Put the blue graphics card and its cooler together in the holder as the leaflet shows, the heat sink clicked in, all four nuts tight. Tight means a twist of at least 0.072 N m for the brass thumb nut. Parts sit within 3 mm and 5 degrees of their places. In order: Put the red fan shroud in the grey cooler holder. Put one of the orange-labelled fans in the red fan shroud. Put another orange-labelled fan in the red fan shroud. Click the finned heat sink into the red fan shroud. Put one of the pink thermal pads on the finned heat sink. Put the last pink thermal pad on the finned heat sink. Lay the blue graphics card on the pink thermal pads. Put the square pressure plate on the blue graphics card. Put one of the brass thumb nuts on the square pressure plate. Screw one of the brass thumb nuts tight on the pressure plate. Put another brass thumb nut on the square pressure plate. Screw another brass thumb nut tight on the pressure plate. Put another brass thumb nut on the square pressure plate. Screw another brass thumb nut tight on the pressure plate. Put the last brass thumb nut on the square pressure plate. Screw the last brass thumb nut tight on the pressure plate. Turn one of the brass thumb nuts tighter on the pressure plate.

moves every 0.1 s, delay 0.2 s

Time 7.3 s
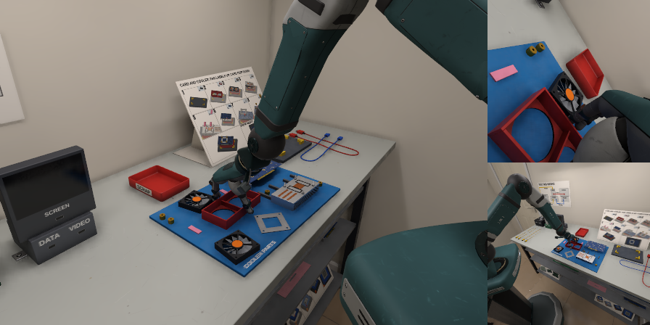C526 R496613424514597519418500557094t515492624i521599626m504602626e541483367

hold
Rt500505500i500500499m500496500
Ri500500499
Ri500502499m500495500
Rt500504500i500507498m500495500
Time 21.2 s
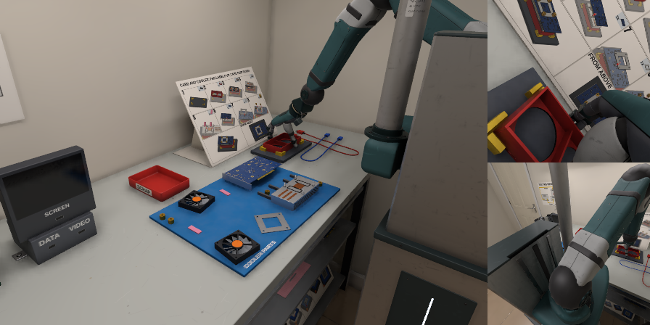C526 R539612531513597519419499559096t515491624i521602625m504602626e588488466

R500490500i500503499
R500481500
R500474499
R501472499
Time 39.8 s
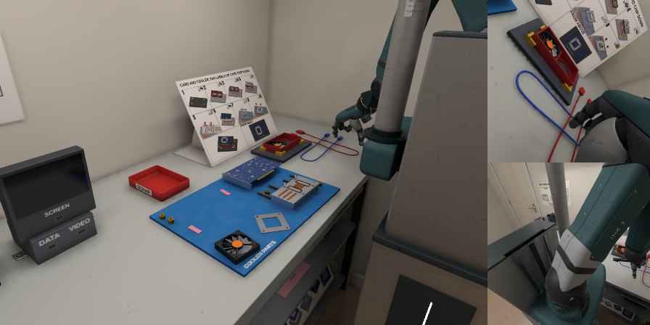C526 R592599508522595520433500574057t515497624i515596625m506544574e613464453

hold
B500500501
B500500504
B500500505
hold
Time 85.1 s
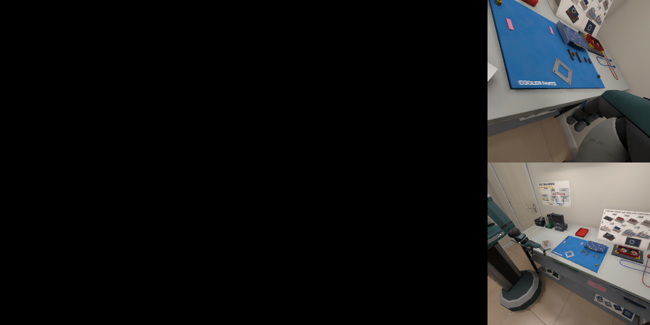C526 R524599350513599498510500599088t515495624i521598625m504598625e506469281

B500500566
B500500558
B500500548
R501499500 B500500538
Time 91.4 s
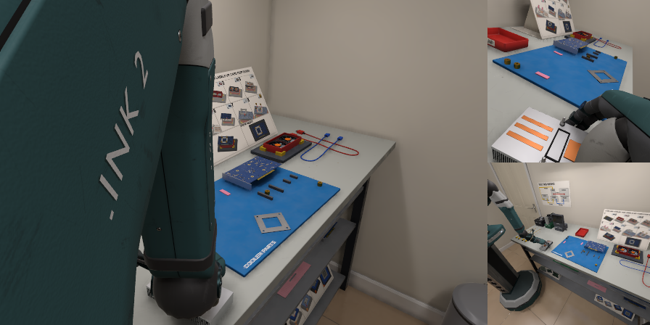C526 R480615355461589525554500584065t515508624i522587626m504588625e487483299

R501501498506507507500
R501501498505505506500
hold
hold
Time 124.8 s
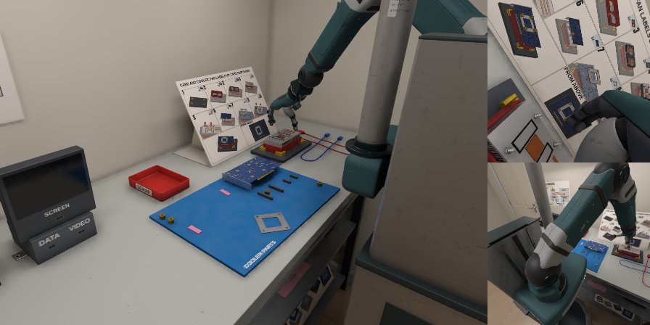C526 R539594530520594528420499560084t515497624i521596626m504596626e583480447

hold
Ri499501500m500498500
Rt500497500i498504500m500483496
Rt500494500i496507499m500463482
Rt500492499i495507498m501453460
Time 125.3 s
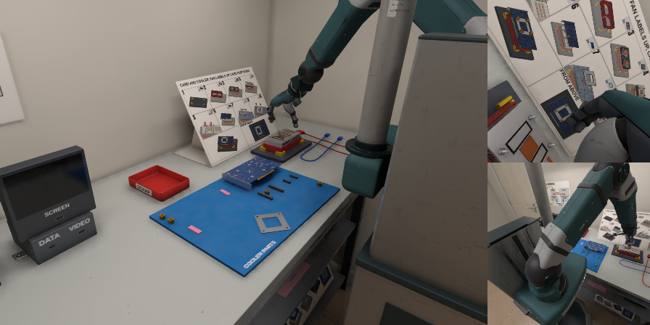C526 R539592530520594528420499560084t515497624i521596626m504596626e584479447

Rt500494498i496505498m502466458
hold
Rt500498499
Rm500499494
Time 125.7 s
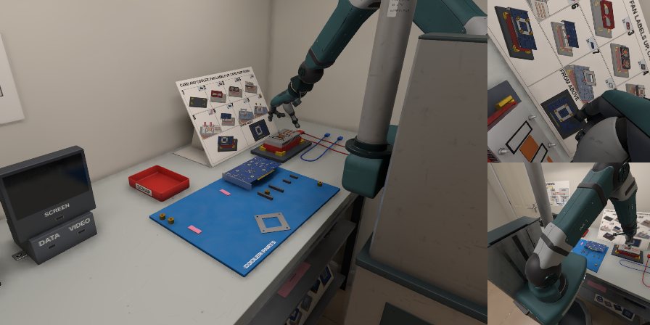C526 R539592530520594528420499560071t515490624i516604624m505547590e584479447

Rm500500495
hold
R500500493499500500500t500515501i500483500
R501501482498500501500t500518498i500482498
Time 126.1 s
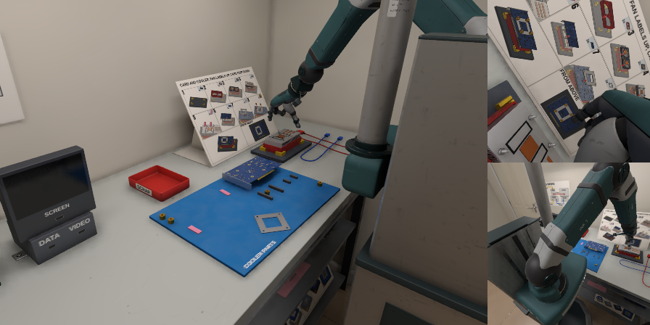C526 R539592530520594528420499560072t515488623i516605624m506544576e584479447

R501503469498501502500t500516496i500484494
R500504458497501503500t500512489i501486484
R500505451496501503500t500511485
R500505447495501503500t500505491i500497493
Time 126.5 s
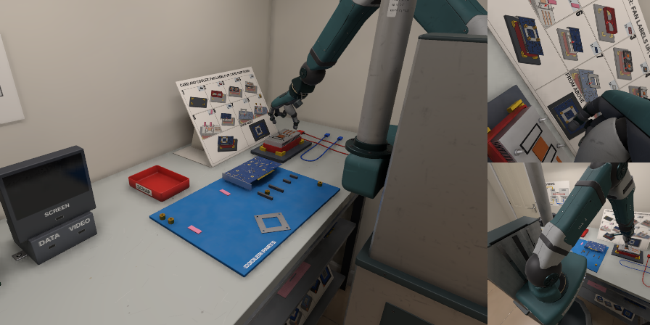C526 R539593523519595526420499560046t515505622i516587622m506544574e584476444

R500505448495500503500t500504494i499501498
R499505450495500502500t500504499i500498500m500500499
R500504458496500502500t500502498i500499498m500499500
R499503467497500502500t500505500i501495498m500500499
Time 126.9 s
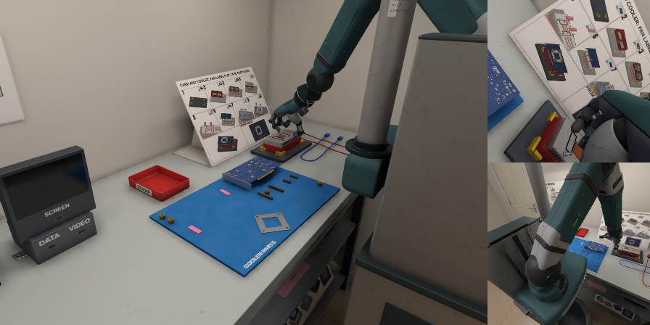C526 R539595502515597520421499561033t516514609i516579610m506544574e584470436

R499502479498500501500t500499499i500502500m500500501
R499501490t500499499i500501500
R499501497499500500500
hold
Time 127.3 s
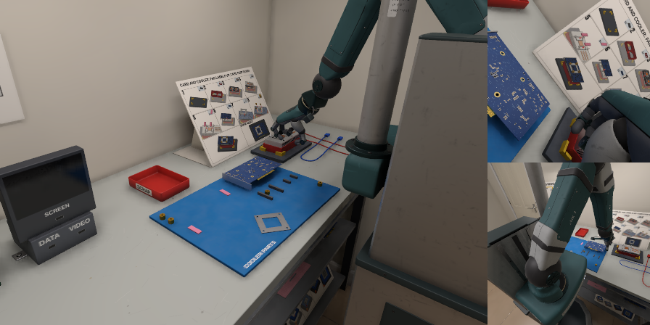C526 R539596488512598516421499561027t516518608i516575608m506544574e583467431

R500500500
B498500500
B491500500
B482500500
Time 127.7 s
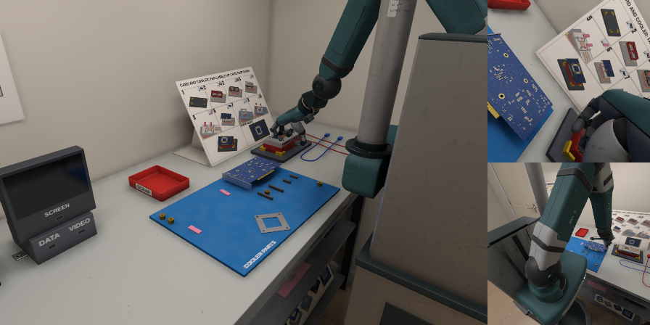C526 R539596487512598516421500561030t516516607i516577608m506544575e583467431

B471500501
B462500501
B453500501
B446500501
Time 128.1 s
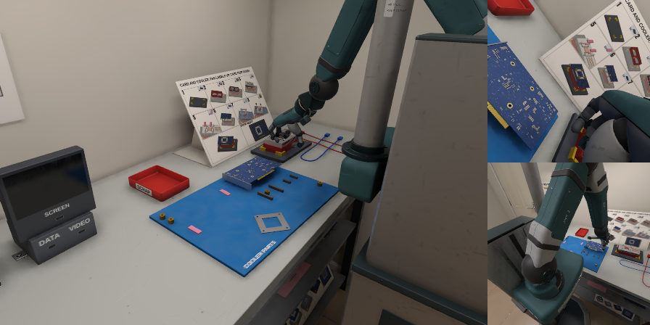C526 R535596482512598515421500561030t516516607i516577608m506544575e579467426

B440500501
B434500501
B431500501
B428500501
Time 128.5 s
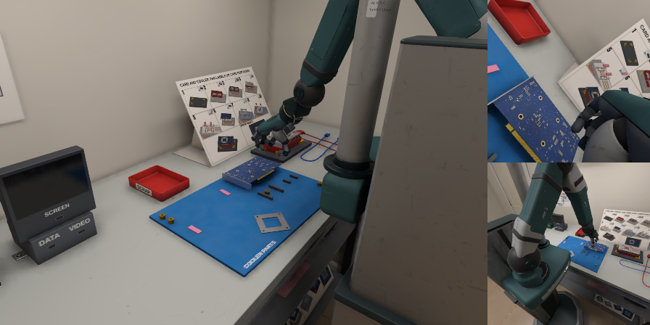C526 R522596465512598516421500561030t516516607i516577608m506544575e566467408

B428500502
B428500502
B431500501
B434500501
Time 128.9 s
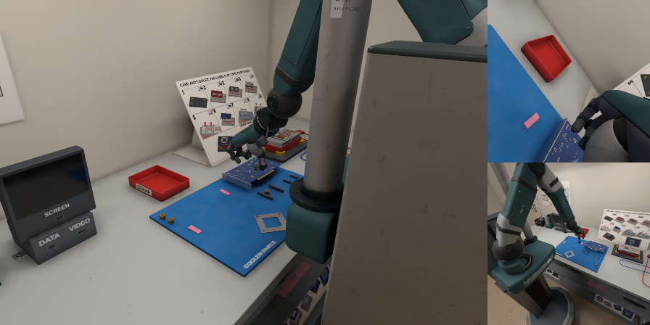C526 R503596441512598516421500561030t516516607i516577608m506544575e548467385

B440500501
B446500501
B453500501
B461500501
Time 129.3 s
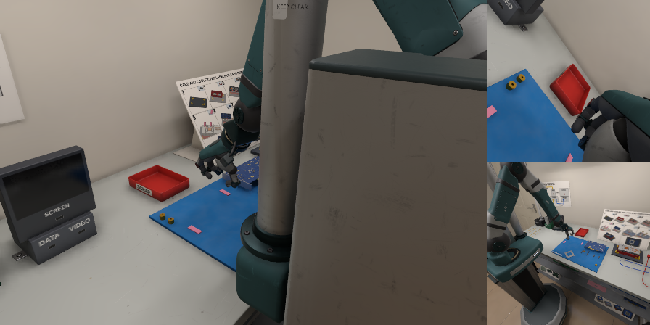C526 R487596419512598516420500560030t516516607i516577608m506544575e532467363

B471500501
B481500500
B491500500
hold
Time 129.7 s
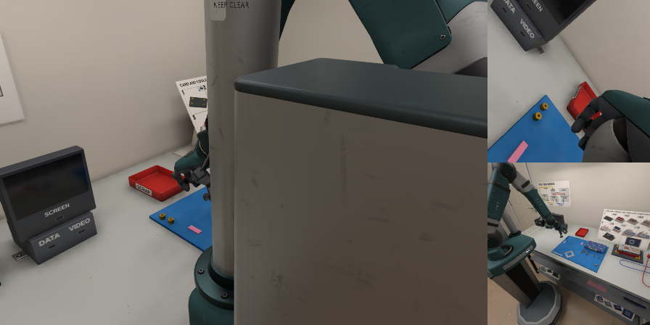C526 R476596405512598516420500560030t516516607i516577608m506544575e521467349

hold
hold
hold
hold
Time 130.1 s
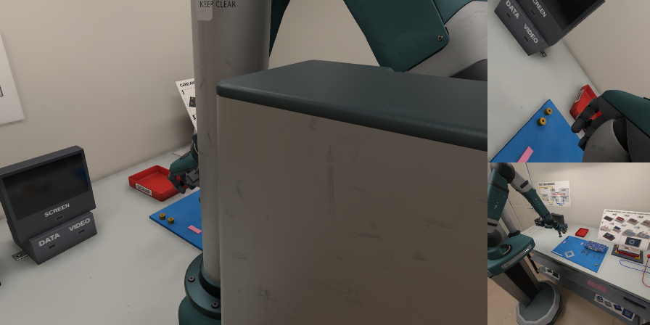C526 R475596403512598516420500560030t516516607i516577608m506544575e520467348

hold
R501512501
R502526502500501500500
R502536504
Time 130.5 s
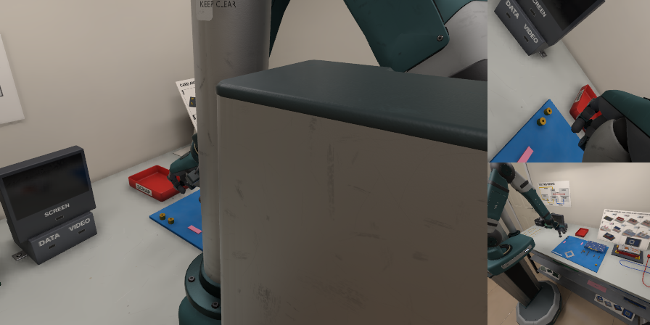C526 R475596403512598516420500560030t516516607i516577608m506544575e520467348

R502538504500501500500
R502533502
R501525501
R501521500
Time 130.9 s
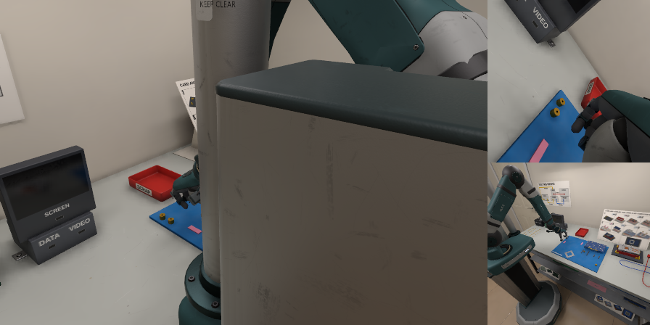C526 R476609405512598515421500561030t516516607i516577608m506544575e515475356

R500518500
R500511500
hold
hold
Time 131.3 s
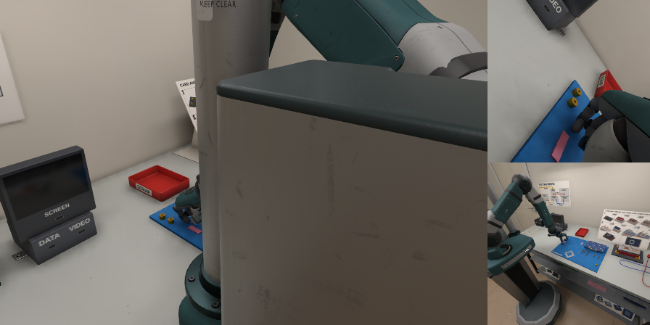C526 R476619405512598515421500561030t516516607i516577608m506544575e511483361

Rt501505500i500496501
hold
Ri500495501
Rt501504499i501495500
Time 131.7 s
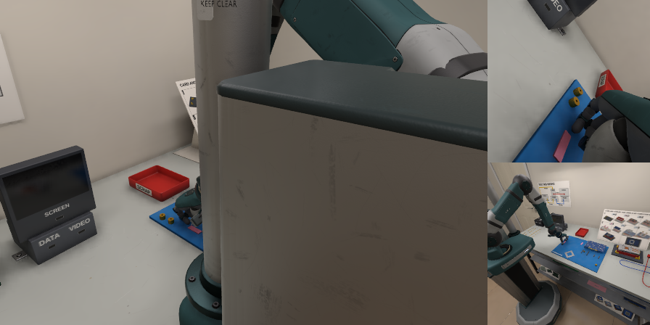C526 R476619405512598516421499561027t516518607i516576607m506544575e511483361

hold
Rt500502500i500495500
hold
Rt500501500i500496500
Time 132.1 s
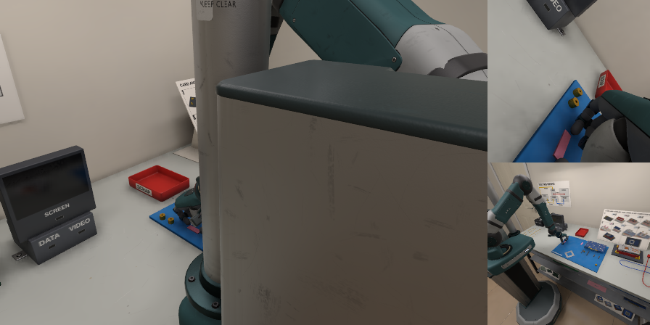C526 R475619405512598516421499562021t517522606i517573607m506544575e511483361

Rt500496500i501495501
Rt500499500i500499500
Rt500502499i500497499m500500497
Rt500504499
Rm500500497
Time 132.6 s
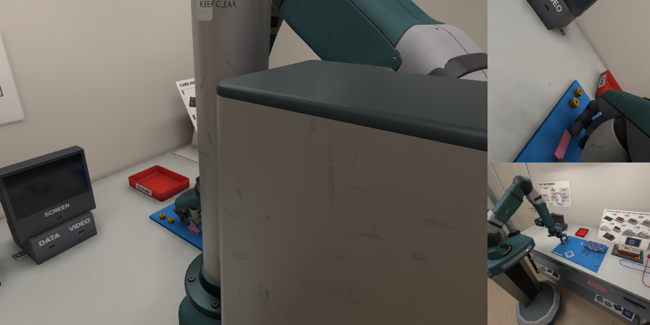C526 R475619405512598516421499561021t517521606i517571607m506544575e511483361

Rt500502500m500500497
Rm500500497
Rm500500497
Rt500502500i500497501m500500497
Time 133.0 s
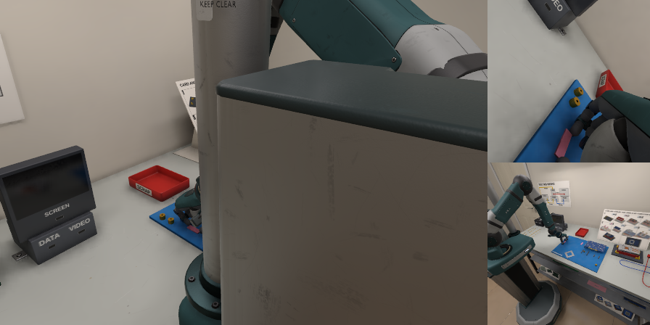C526 R476619405512598516421500561019t517524606i517570606m506544571e511483361

Rm500500497
Ri500497500m500500497
R501500499
R501491499t501503499i501496500m500501498
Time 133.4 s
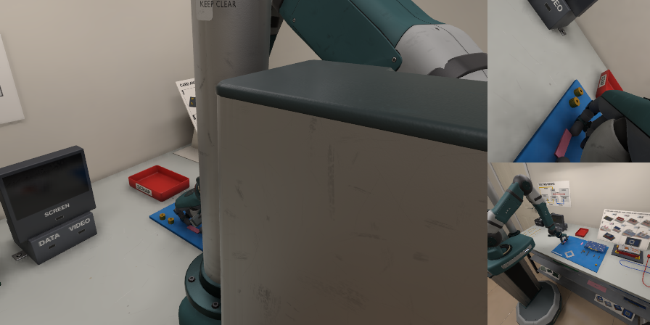C526 R476619405512598516421500561018t516524606i517570607m506544567e511483361

R501480499
R501471500
R501468500i500497499
R500467500t500502499i500498499m500499501
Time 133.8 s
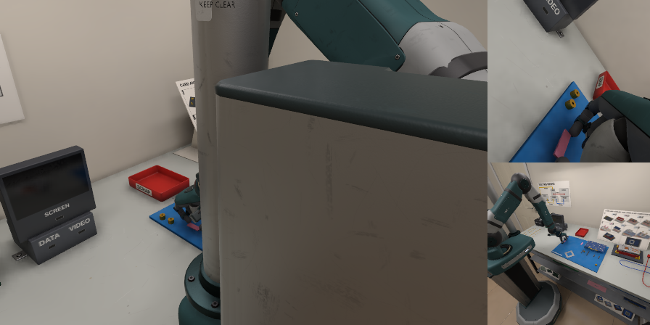C526 R476616405512598516421500561019t517524606i517570608m506545564e512480359

R499467501m500499502
R494469505m500499503
R487475511t500502500
R476485520500499500500
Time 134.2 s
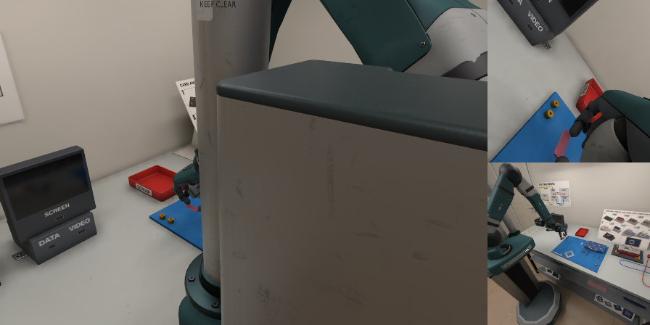C526 R476602405512598516421500561018t517524606i517570608m506544565e518471352

R468495526500498500500
R465501528500498500500
R467503526500498500500
R474502521
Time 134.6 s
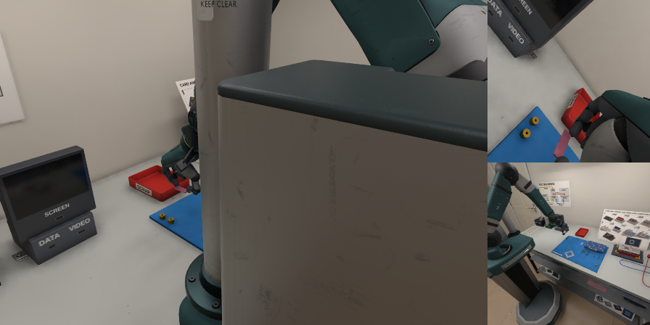C526 R467595412512598516420500560018t517524607i517570608m506544567e517470351

R481501515i501497499
R490500508t500503499
R496500502i500497499
Rt500502499
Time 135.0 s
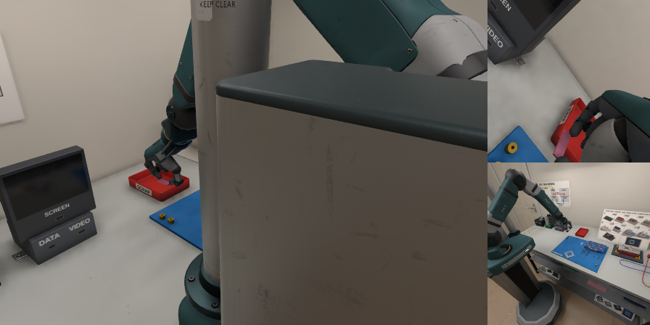C526 R456596421512598515419501559018t517524607i517570607m506544567e512477355

hold
hold
Rm500500501 B500500497
B500500493
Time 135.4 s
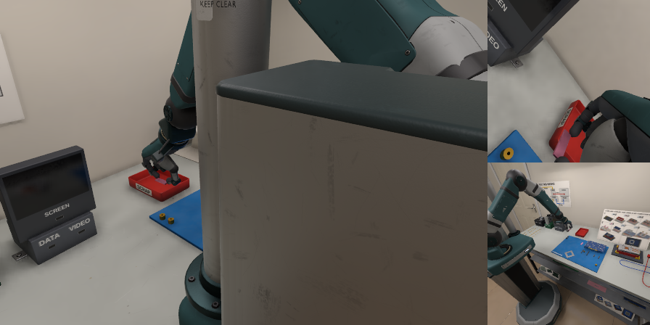C526 R455596422511598516419500559018t517524607i517570607m506544567e511478356

hold
B503500497
B509500499
B517500500
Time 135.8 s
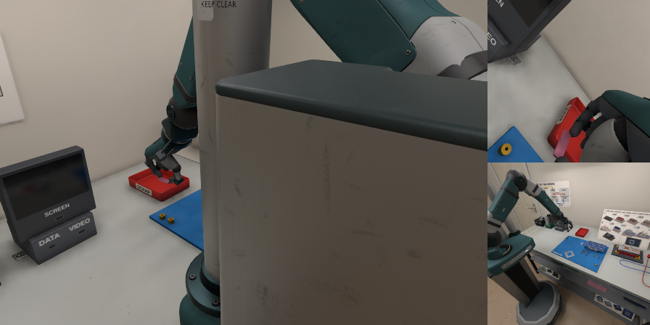C526 R456596423511598515420500560018t517524606i517570607m506544568e512478356

R501500501500500500500 B526500500
B534500500
B542500500
B549500500
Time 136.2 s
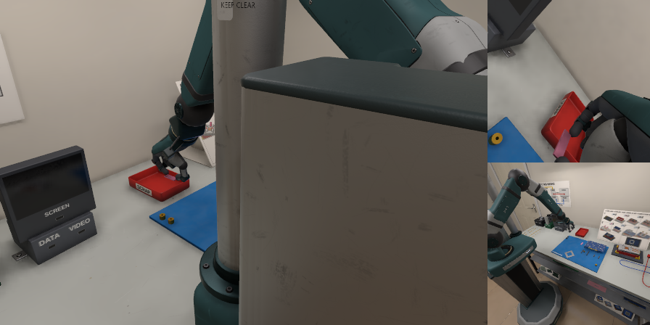C526 R460596428512598516420500560018t517524606i517570607m506544568e516478361

B555500501
B560500500
B566500500
B569500500
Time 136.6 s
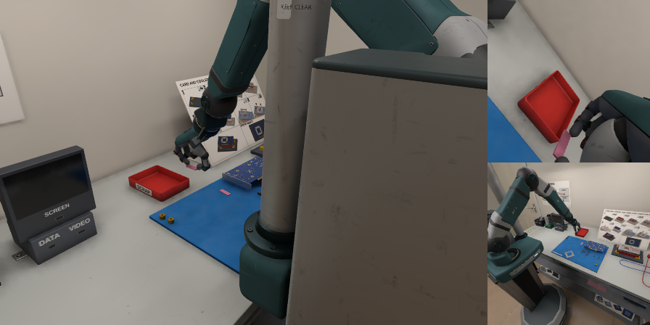C526 R472596444512598516420500559018t517524606i517570607m506544568e528478376

B572500500
B573500500
B574500501
B574500501
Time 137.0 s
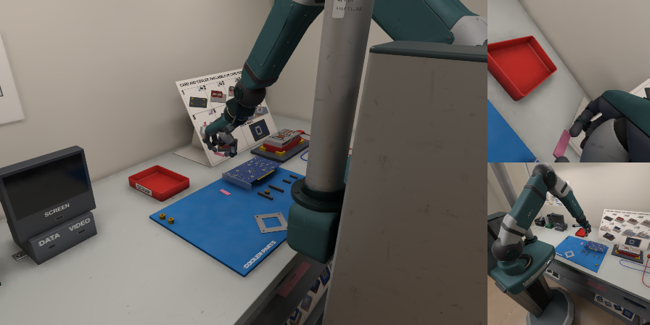C526 R489596466512598516420500559018t517524606i517570607m506544568e545478399

B573500500
B571500500
B567500500
B563500500
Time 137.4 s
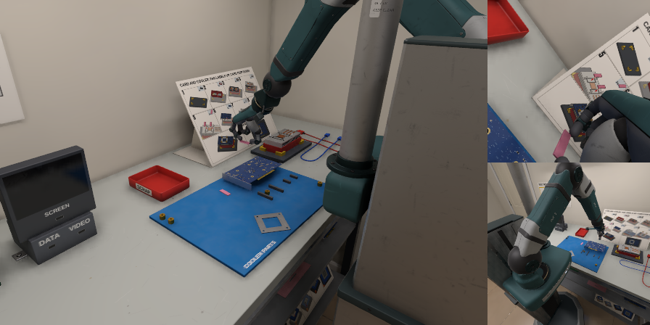C526 R508596491512598516420500559018t517524606i517570607m506544568e564478423

B559500500
B552500500
B545500500
B538500500
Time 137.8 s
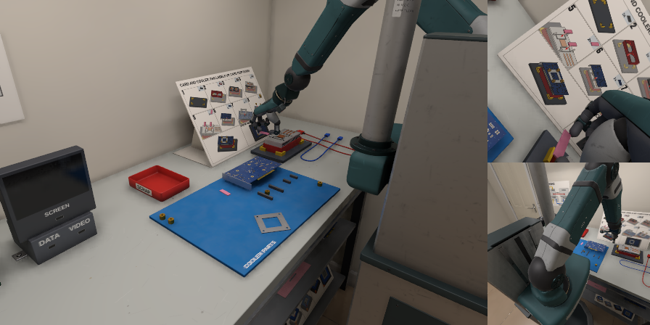C526 R524596512511598515420500559018t517524606i517570607m506544568e580478445

B531500500
B522500500
B513500500
hold
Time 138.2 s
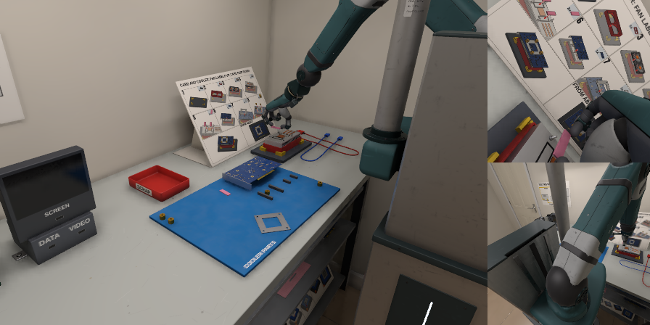C526 R534596525511598515420500559018t517524606i517570607m506544568e590478458

hold
hold
hold
R500501500
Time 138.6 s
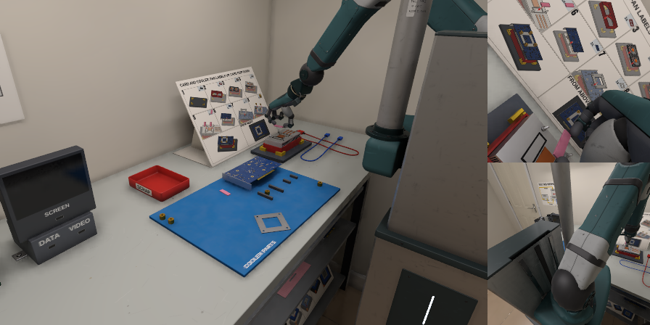C526 R536596528511598516420500559018t517524606i517570607m506544568e592478460

R500506497
R500511494499501500500
R500513495
R500512498
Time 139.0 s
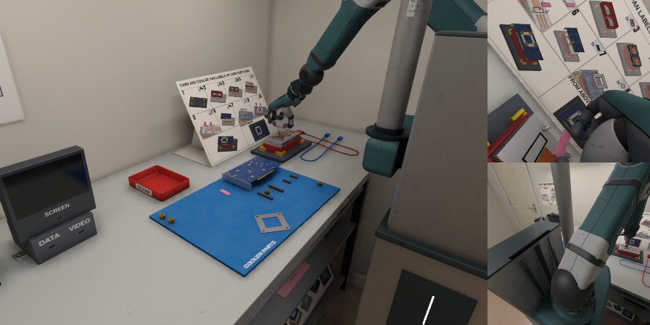C526 R536597527511598515419500559018t517524606i517570607m506544568e591478461

R500507499500500500500
hold
hold
R500500500
